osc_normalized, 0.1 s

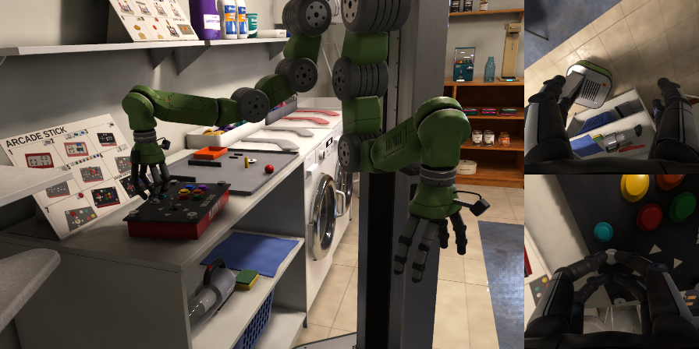R 577 -123 85, 0 0 -100, -74 67 0, 8, tips 18 -13 146, 18 11 145, -18 11 145, -18 -11 145. L 86 439 75, 0 0 -100, 92 39 0, 126, tips 18 74 147, 18 -74 147, -18 -74 147, -18 74 147. Base. Camera 568 1068 477, -24 -93 -29, -96 27 -5

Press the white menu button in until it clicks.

[-0.110, -0.125, 0.004, 0.000, 0.000, 0.000, 0.60, 0.000, 0.000, 0.000, 0.000, 0.014, -0.004, 0.000, 0.010, -0.005, 0.000, -0.010, -0.004, 0.000, 0.000, 0.000, 0.000, 0.000, 0.000, -1.00, 0.000, 0.000, 0.000, 0.000, 0.000, 0.000, 0.000, 0.000, 0.000, 0.000, 0.000, 0.000, 0.000, 0.000, 0.000]
